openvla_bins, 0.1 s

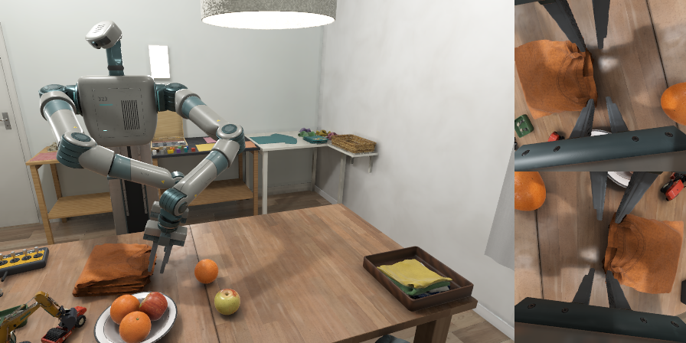R -365 285 1192, -29 94 17, -94 -24 -26, 28. L -341 325 1066, -32 89 32, 94 24 25, 28. Base. Camera 712, 0 -95 -32

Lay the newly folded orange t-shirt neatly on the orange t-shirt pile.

131 128 129 128 129 125 55 131 128 128 128 129 125 56 128 128 128
